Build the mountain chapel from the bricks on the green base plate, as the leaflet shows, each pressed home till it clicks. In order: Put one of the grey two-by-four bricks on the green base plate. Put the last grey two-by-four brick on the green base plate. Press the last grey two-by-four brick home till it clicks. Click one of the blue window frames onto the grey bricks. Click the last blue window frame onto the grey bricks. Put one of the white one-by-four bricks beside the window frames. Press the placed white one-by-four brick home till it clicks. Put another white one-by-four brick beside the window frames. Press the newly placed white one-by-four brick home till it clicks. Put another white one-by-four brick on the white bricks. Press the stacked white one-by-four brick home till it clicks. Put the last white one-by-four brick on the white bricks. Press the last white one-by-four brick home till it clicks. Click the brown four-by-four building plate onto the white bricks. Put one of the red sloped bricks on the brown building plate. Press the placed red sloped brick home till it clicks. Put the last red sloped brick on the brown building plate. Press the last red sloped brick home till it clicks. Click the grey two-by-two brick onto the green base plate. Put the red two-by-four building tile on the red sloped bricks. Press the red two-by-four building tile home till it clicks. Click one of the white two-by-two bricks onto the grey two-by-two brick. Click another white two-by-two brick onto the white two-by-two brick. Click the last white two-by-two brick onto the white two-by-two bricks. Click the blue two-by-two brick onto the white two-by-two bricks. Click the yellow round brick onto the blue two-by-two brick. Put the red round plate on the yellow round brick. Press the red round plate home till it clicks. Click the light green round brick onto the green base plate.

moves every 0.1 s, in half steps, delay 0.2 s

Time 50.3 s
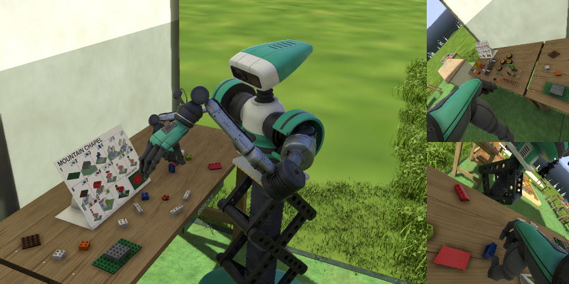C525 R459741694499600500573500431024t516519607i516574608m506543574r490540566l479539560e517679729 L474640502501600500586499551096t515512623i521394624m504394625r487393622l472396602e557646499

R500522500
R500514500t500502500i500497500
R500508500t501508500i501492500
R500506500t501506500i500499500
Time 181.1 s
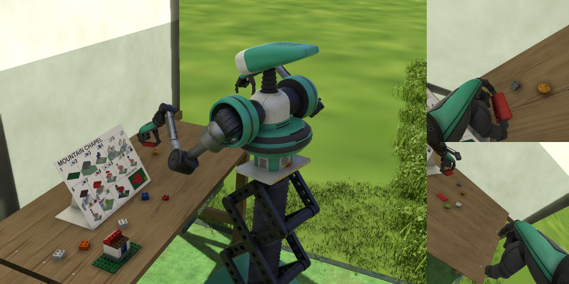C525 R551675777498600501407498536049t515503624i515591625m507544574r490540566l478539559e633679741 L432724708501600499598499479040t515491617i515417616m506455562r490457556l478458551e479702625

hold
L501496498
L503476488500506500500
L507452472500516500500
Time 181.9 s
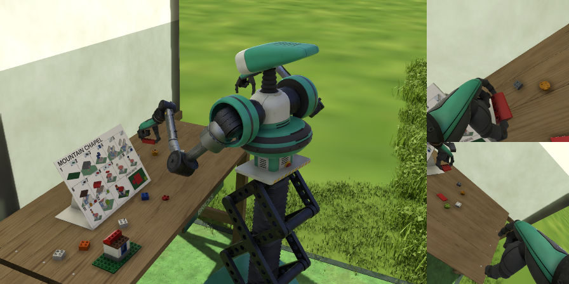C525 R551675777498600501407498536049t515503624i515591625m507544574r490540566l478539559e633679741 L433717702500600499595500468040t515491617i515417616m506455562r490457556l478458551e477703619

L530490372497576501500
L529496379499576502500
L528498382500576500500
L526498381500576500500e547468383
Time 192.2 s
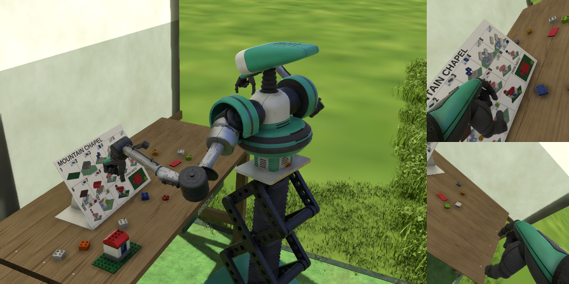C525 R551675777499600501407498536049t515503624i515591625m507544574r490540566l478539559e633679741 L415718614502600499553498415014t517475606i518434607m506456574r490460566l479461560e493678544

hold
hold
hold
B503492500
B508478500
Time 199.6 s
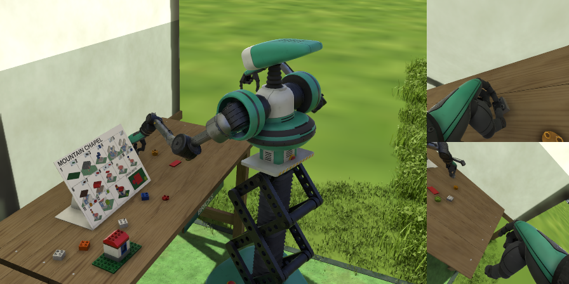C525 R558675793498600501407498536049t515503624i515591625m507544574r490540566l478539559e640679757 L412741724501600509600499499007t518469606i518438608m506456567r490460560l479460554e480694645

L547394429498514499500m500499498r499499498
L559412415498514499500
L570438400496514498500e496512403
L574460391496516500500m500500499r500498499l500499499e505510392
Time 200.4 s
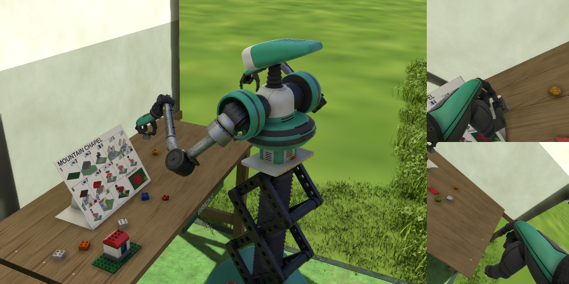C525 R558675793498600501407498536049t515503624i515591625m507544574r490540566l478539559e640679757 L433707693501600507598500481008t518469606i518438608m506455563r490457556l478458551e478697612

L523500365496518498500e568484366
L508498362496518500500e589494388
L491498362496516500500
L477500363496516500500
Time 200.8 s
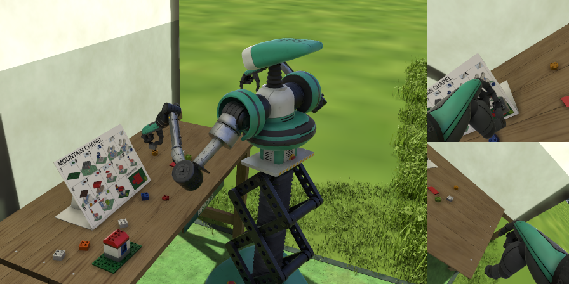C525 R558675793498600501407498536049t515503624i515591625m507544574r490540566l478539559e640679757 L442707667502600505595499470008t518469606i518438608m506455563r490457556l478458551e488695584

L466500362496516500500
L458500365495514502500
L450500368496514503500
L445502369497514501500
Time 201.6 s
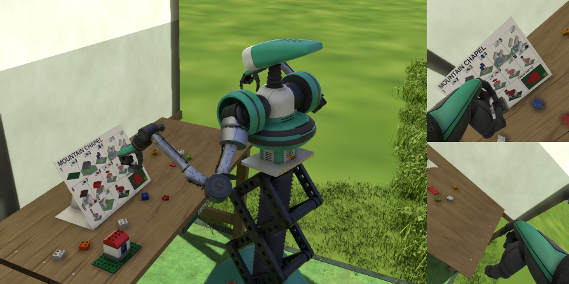C525 R558675793498600501407498536049t515503624i515591625m507544574r490540566l478539559e640679757 L428707613502600501587499450008t518469606i518438608m506455563r490457556l478458551e514697568

L456498426496506503500
L470498448
L483500474
hold
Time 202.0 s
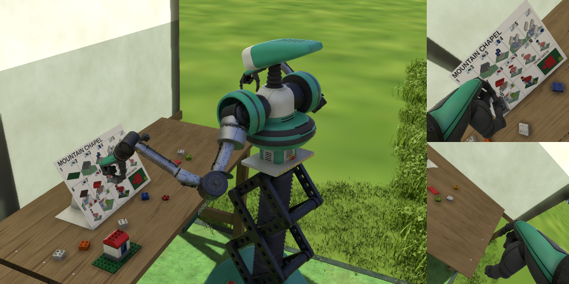C525 R558675793498600501407498536049t515503624i515591625m507544574r490540566l478539559e640679757 L416707593502600500583498444008t518469606i518438608m506455563r490457556l478458551e509693566

L500500500
hold
hold
hold
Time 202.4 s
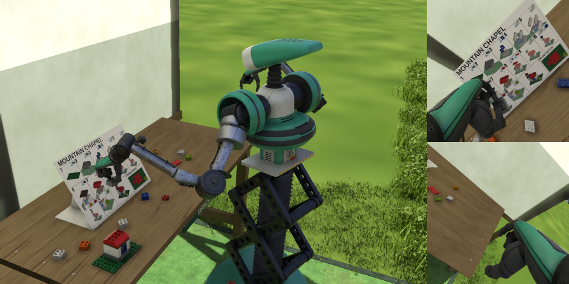C525 R558675793498600501407498536049t515503624i515591625m507544574r490540566l478539559e640679757 L414707589501600499583499444008t518469606i518438608m506455563r490457556l478458551e507692566

B499502501
B495507504
B488514507
B482522511
B476529515
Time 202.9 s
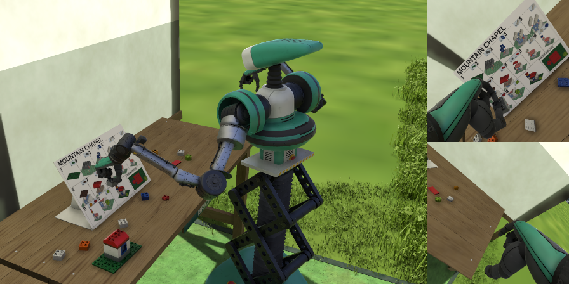C525 R557675792498600500407498536049t515503624i515591625m507544574r490540566l478539559e640679756 L414707588501600499583498445008t518469606i518438608m506455563r490457556l478458551e508692565

B473534517
B470536518
B470536519
B471535519
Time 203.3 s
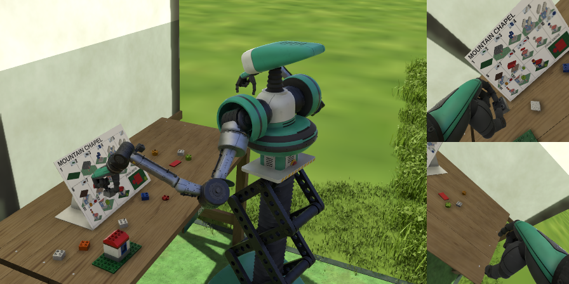C525 R551675777498600500405498532049t515503624i515591625m507544574r490540566l478539559e634679744 L416707567501600499585498448008t518469606i518438608m506455563r490457556l478458551e510692548

B474533517
B477529515
B481523512
B487515508
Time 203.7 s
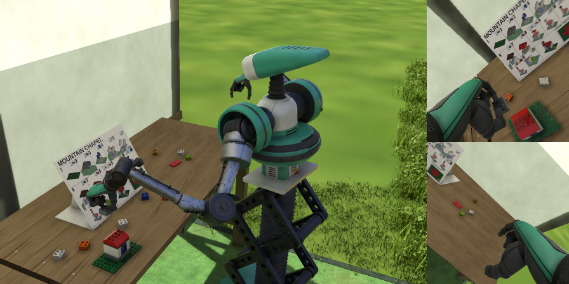C525 R544675758498600501404498528049t515503624i515591625m507544574r490540566l478539559e628679729 L419707543501600499588499452008t518469606i518438608m506455563r490457556l478458551e514692526

B494507504
hold
hold
hold
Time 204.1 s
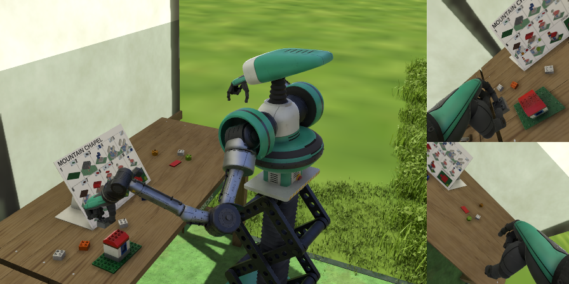C525 R539674745498600501403498525049t515503624i515591625m507544574r490540566l478539559e625679721 L421707526501600500589499455008t518469606i518438608m506455563r490457556l478458551e517692515

hold
Lt499493497i502509495
hold
hold
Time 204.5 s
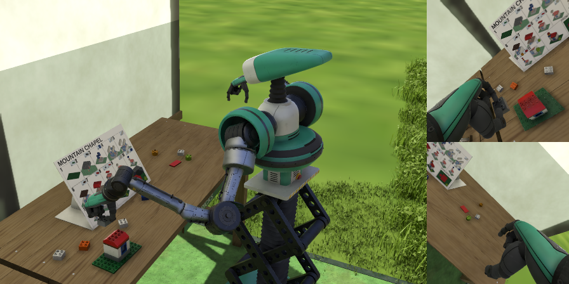C525 R539675747498600500403498525049t515503624i515591625m507544574r490540566l478539559e625679721 L421707528501600499589499455008t518469606i518438608m506455563r490457556l478458551e517692516

hold
L499520502
L499542502503500499500
L497568501504500497500
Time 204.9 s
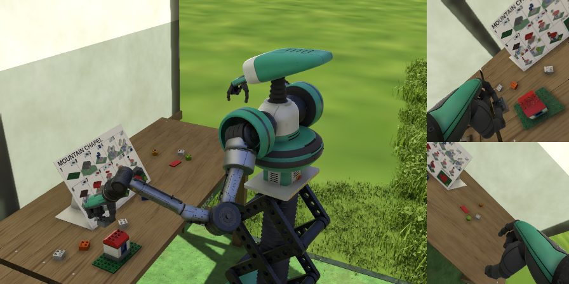C525 R539675747498600501403498525049t515503624i515591625m507544574r490540566l478539559e625679721 L421707527501600499589499455008t516469607i518438608m506455563r490457556l478458551e517692516

L497584501506502496500
L496600503509502495500
L496606503511502496500
L496602503508500497500
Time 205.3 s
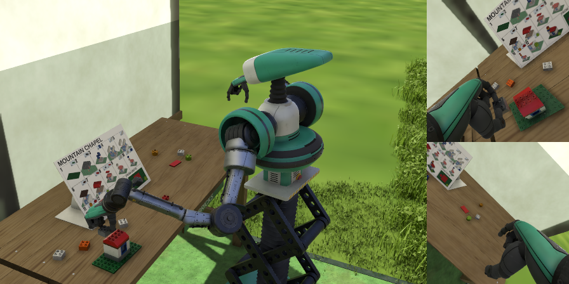C525 R539675747498600501403498525049t515503624i515591625m507544574r490540566l478539559e625679721 L421719528503600502589498454008t516469607i518438608m506455563r490457556l478458551e519696518

L497592501506500496500
L497570501
L499552502
L499528502
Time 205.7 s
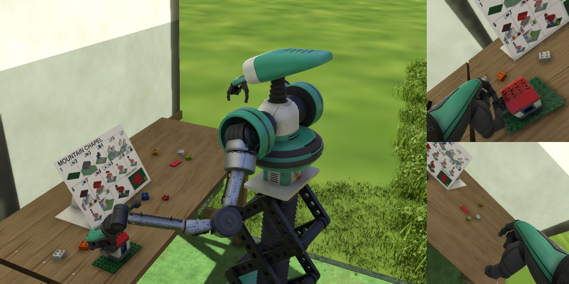C525 R539675747498600500403498525049t515503624i515591625m507544574r490540566l478539559e625679721 L421738529506600507589498454008t516469607i518438608m506455563r490457556l478458551e520700522

L500508500
hold
hold
L503500504500496500500
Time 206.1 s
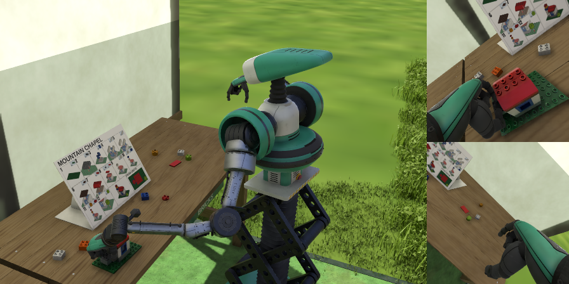C525 R539675747498600500403498525049t515503624i515591625m507544574r490540566l478539559e625679721 L420748529507599509588498453008t516469607i518438608m506455563r490457556l478458551e519702524

L505500507500494500500
L505502507
L503504504
L500508500
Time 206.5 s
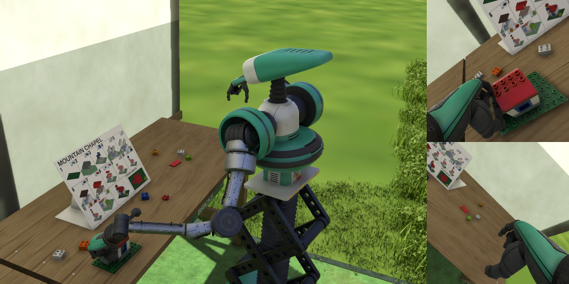C525 R539675747498600501403498525049t515503624i515591625m507544574r490540566l478539559e625679721 L421747530506599508589498455008t516469607i518438608m506455563r490457556l478458551e521702524

L498508499t501493496i501508496
L500512500
L501514498
L504518497
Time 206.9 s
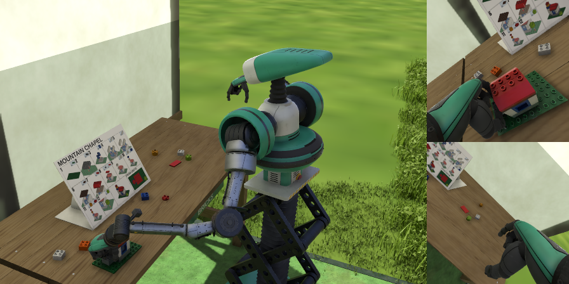C525 R539675747498600501403498525049t515503624i515591625m507544574r490540566l478539559e625679721 L421749530506599509590498456008t516469607i518438608m506455563r490457556l478458551e521703524

L504522497
L504526497
L504526497
L504526497
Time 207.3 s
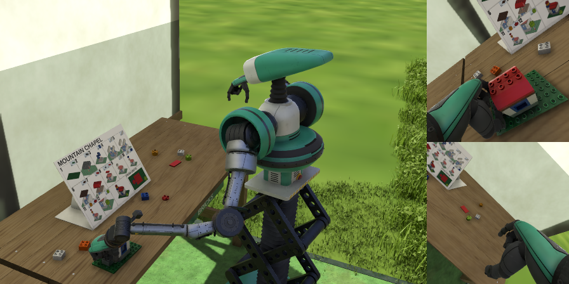C525 R540675747498600500403498525049t515503624i515591625m507544574r490540566l478539559e625679721 L421750530506599508590499456008t516469606i518437607m506455563r490457556l478458551e521703525

hold
hold
L502516496
L501508498t501495499i501507499
L501502498t500498500i500502500
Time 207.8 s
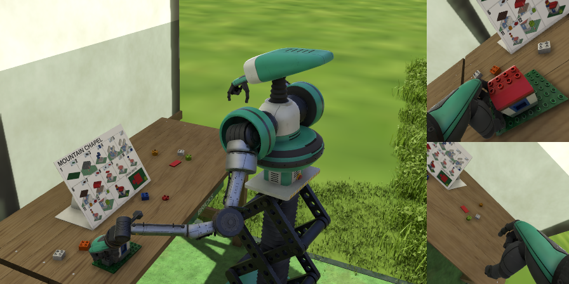C525 R540675747498600500403498525049t515503624i515591625m507544574r490540566l478539559e625679721 L421750530505600508590499456008t517469605i518437606m506455563r490457556l478458551e521703525

L500496500t500501500i500499500
L500494500t500502500
L498488499t500503500i500498499
L500466500t500502500i500498500
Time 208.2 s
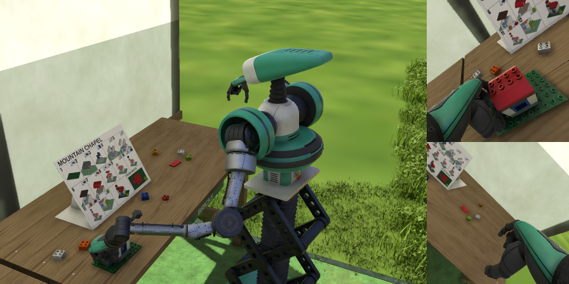C525 R539675747498600500403498525049t515503624i515591625m507544574r490540566l478539559e625679721 L421750530506599508590498456008t516469606i518437607m506455563r490457556l478458551e521703524

L500440500t500502500m500501505r500502504l500502504
L496408500i500498501m500502507l500501503
L491386500498500499500t500503501i499496501m500501509r500502507l501502506
L478374505t500509502i499491501m500500506r500500504l501500503
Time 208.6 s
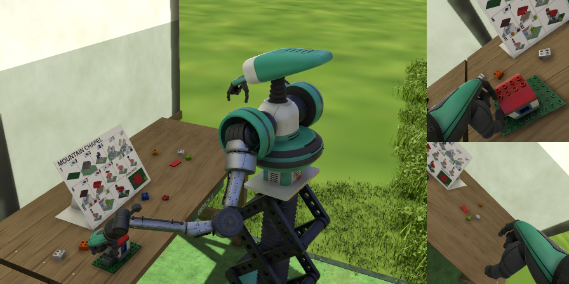C525 R539675747498600501403498525049t515503624i515591625m507544574r490540566l478539559e625679721 L421741530506599508590498456012t516472606i518435607m506456565r490458558l478459553e521702523

L462378510497502501500m500499504r500500504l500500503
L431406524t500505500i499495500r500500502l500500502
L415444543497502501500t500501499m500500502r500500502
L442476579497500501500m500500501r500500502
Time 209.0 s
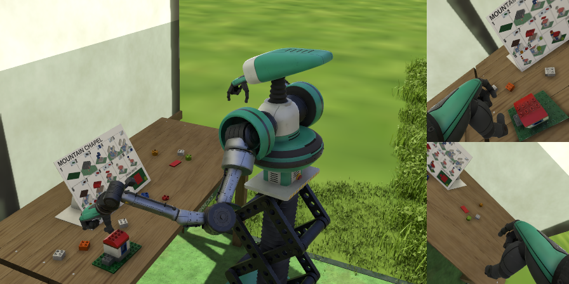C525 R539675747498600501403498525049t515503624i515591625m507544574r490540566l478539559e625679721 L417719531506600507590498456023t516480607i517427608m506457573r490459563l478460557e514695519

L487492611496500503500l501500501e484496506
L526500630r500501501e509512504
L547500629498502504500
L557502627l500501501
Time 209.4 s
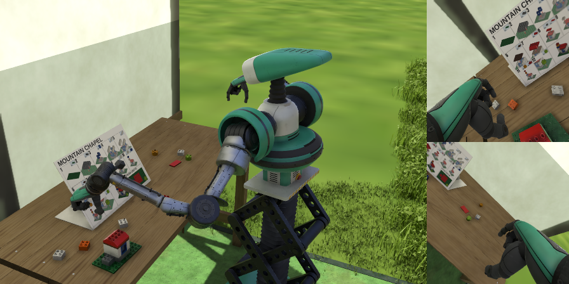C525 R539675747499600501403498525049t515503624i515591625m507544574r490540566l478539559e625679721 L405712546505600505589497455025t517481607i516425608m506457574r490459565l478460559e502688519

L560502624499502502500
L561500622497502501500
L561500622
L561500622499502502500
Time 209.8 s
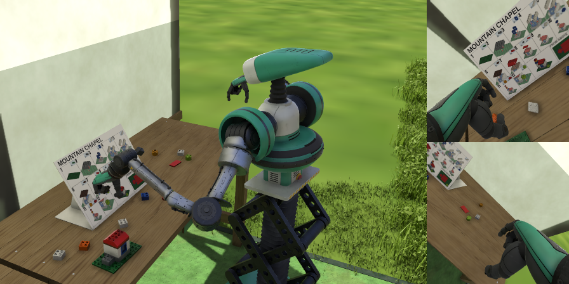C525 R539675747498600501403498525049t515503624i515591625m507544574r490540566l478539559e625679721 L418712575503600502589498454025t517481607i516425608m506457574r490460566l479461560e505692520

L562502621499502502500
L562508621
L558518619499500502500
L554532606
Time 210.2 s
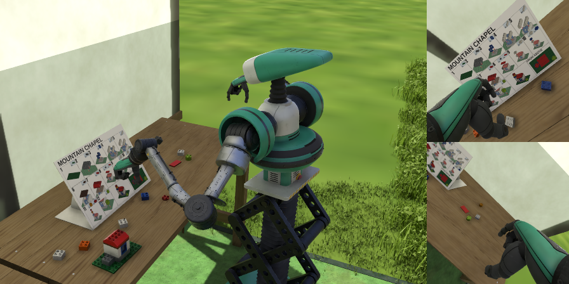C525 R539675747498600501403498525049t515503624i515591625m507544574r490540566l478539559e625679721 L429712597502600501588499453025t517481607i516425608m506457574r490460566l479461560e500692523

L544544588500502500500
L530550559
L517546530
L506530510500500500500
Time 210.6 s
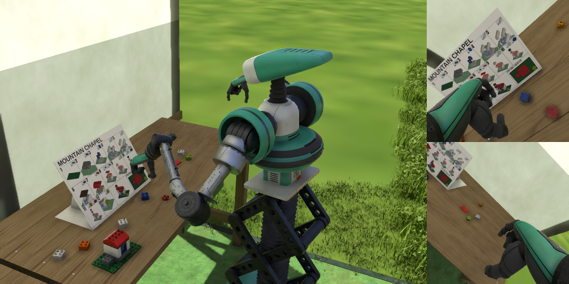C525 R539675747498600501403498525049t515503624i515591625m507544574r490540566l478539559e625679721 L440718618500600499588499453025t517481607i516425608m506457574r490460566l479461560e493695532

hold
hold
hold
Le506510505
Le518526518
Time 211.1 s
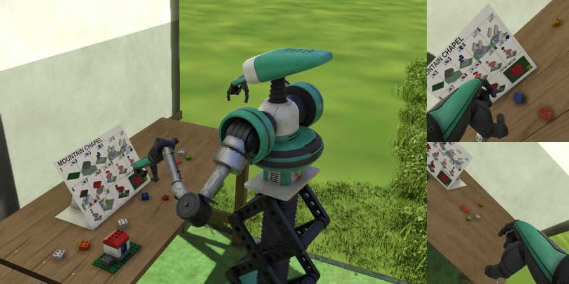C525 R539675747498600501403498525049t515503624i515591625m507544574r490540566l478539559e625679721 L442724622501600499588499453025t517481607i516425608m506457574r490460566l479461560e494698535

Le528540529
Le533542533
L500500500e525530527
hold
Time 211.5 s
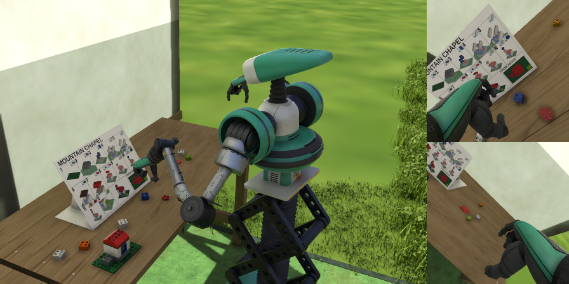C525 R539675747498600500403498525049t515503624i515591625m507544574r490540566l478539559e625679721 L442724622501600499588499453025t517481607i516425608m506457574r490460566l479461560e498702538

hold
hold
L500470500
L501436503
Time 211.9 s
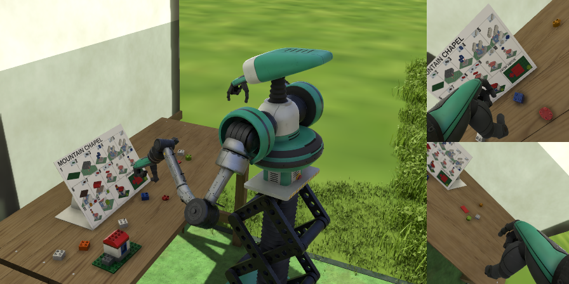C525 R539675747498600501403498525049t515503624i515591625m507544574r490540566l478539559e625679721 L442724622501600499588499453025t517481607i516425608m506457574r490460566l479461560e501706541

L498402508
L498384514
L495370524
L493370537
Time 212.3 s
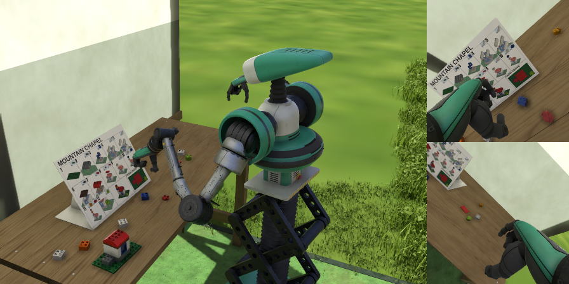C525 R539675747498600501403498525049t515503624i515591625m507544574r490540566l478539559e625679721 L441710623501600499588499453025t517481607i516425608m506457574r490460566l479461560e496704544

L489380559500502500500e406426570
L488396581e405400559
L480426601e427410569
L479458618e456440596
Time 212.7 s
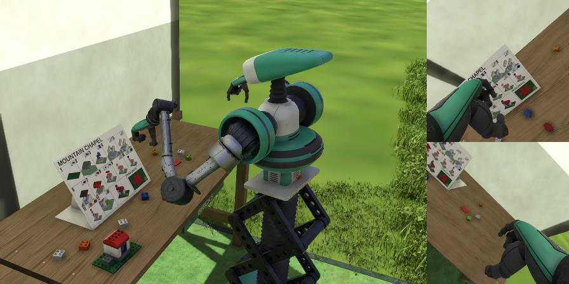C525 R539675747498600501403498525049t515503624i515591625m507544574r490540566l478539559e625679721 L440687631501600499588499452025t517481607i516425608m506457574r490460566l479461560e479695558

L485482633503502499500
L493496639
L509500639
L525502638
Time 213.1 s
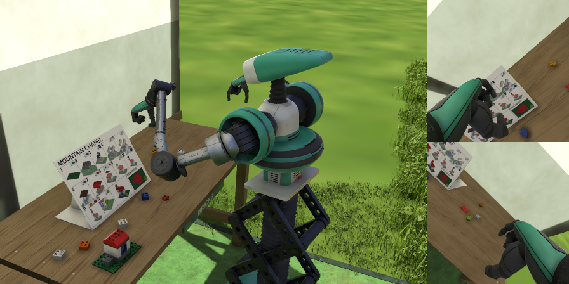C525 R539675747498600501403498525049t515503624i515591625m507544574r490540566l478539559e625679721 L437677657501600499587498451025t517481607i516425608m506457574r490460566l479461560e468680576

L542502633
L557504627502502501500e526464590
L569514620e517450570
L572530610502502501500e515448556
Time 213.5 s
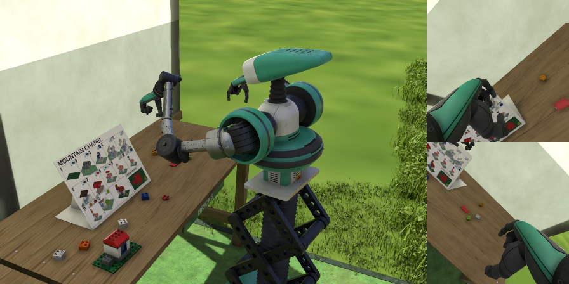C525 R539675747498600501403498525049t515503624i515591625m507544574r490540566l478539559e625679721 L441677681501600499587498451025t517481607i516425608m506457574r490460566l479461560e471674599

L564564593e522482546
L554594577e532518540
L541622557e533544525
L529630541502502501500
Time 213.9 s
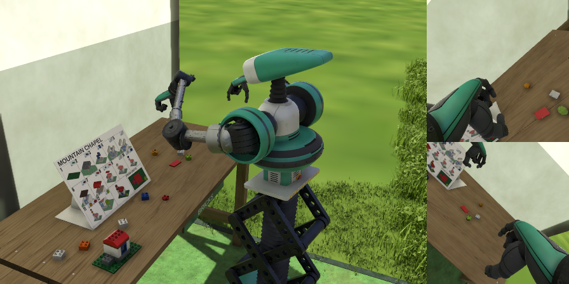C525 R539675747498600501403498525049t515503624i515591625m507544574r490540566l478539559e625679721 L454682703500600498587499451025t517481607i516425608m506457574r490460566l479461560e475665612

L520636527
L517638519
L512640512
L509638509503502499500
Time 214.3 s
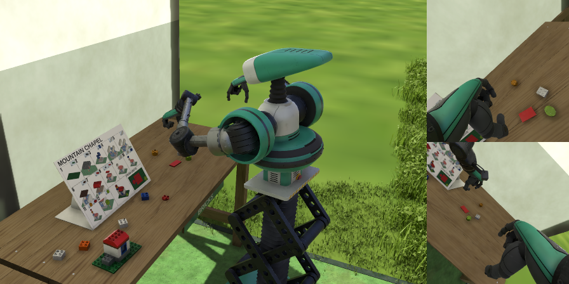C525 R539675747498600501403498525049t515503624i515591625m507544574r490540566l478539559e625679721 L461711713500600498586499450025t517481607i516425608m506457574r490460566l479461560e481674616

L505628504e525536499
L502612501
L500584500
L503560499e513510504
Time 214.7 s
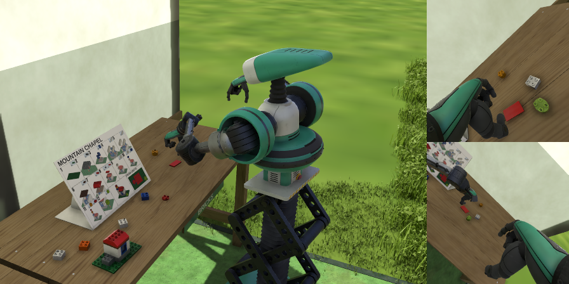C525 R539675747498600500403498525049t515503624i515591625m507544574r490540566l478539559e625679721 L463735714500600499586499449025t517481607i516425608m506457574r490460566l479461560e487684616

L503530499e503502504
L500510500
L498502499500500500500
hold
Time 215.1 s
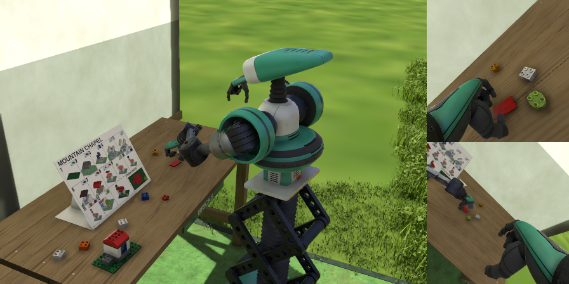C525 R539675747498600500403498525049t515503624i515591625m507544574r490540566l478539559e625679721 L463748714500600499586500449025t517481607i516425608m506457574r490460566l479461560e490686617

hold
L503508499
L501518498e501498503
L501526498e502496505
L498526499e503496508
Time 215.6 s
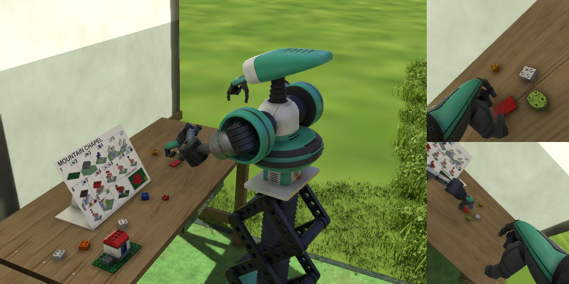C525 R539675747498600500403498525049t515503624i515591625m507544574r490540566l478539559e625679721 L463748714500600499586500449025t517481607i516425608m506457574r490460566l479461560e490686617

L500524500e504498506
L500516500t500498500i500503500e502496505
Lt501492500i501508500e500494504
L500504500i500504500
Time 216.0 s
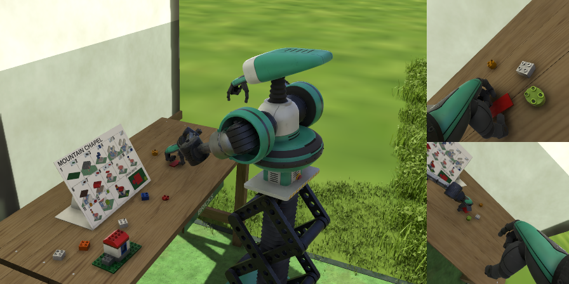C525 R539675747498600501403498525049t515503624i515591625m507544574r490540566l478539559e625679721 L463754714500600499586500449025t517481607i516425608m506457574r490460566l479461560e491685618

Lt500498499i500502499m500500499r500500499l500499499e496492503
Lt499504500i500502500m500500501r500499500l500499500
Lt499503500i500503500m499500500
Lt500499499i501505499m500500498r500500498l501500498
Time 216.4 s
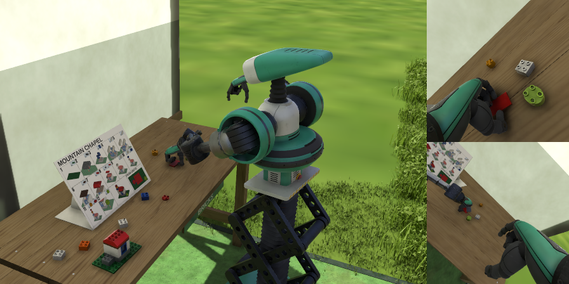C525 R539675747498600501403498525049t515503624i515591625m507544574r490540566l478539559e625679721 L463755714500600499586500449016t517474606i517430607m506456574r490460566l479461560e491684619

Lt501495499i501505498m500500497r500500497
Lt501495499i501505498m501500497
Lt500495499m500500497r500500497l500500498
Lt500494498i501506498m500500497r500500497l500500498
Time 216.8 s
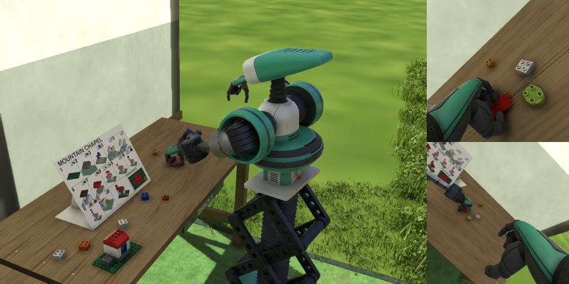C525 R539675747498600500403498525049t515503624i515591625m507544574r490540566l478539559e625679721 L463756714500600499586500449017t517476606i517433607m506457573r490459565l479461558e491684619

L500496500t500494498i501507498m500500497l500500498
L500476496i501508497m500500497r500500497l501499498e479486492
L497452488t500493498i501509497m500500497l501499498
L490432460
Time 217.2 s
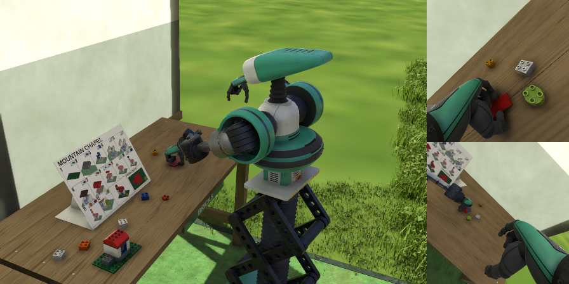C525 R539675747498600501403498525049t515503624i515591625m507544574r490540566l478539559e625679721 L463755714500600499586500449016t517475607i518433607m506456569r490460561l479460556e491684619

L485428429t500493497m500500497r500499498l500500498
L479436401
L475446386e435486387
L475456377499498497500m500499499r499499498l500499499e443482382
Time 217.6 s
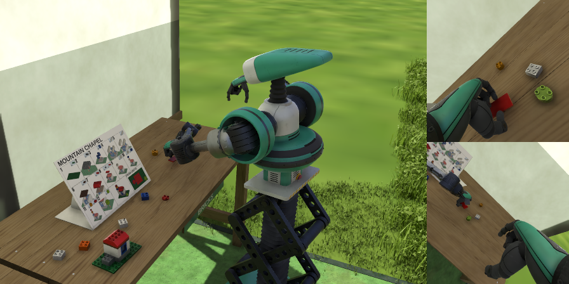C525 R539675747498600500403498525049t515503624i515591625m507544574r490540566l478539559e625679721 L461743707499600500586500449015t517475607i517433608m506456565r490459559l479460553e480681609

L474460374e456480379
L474464374498498499500e469480379
L473464376e480474380
L476466375e489468379
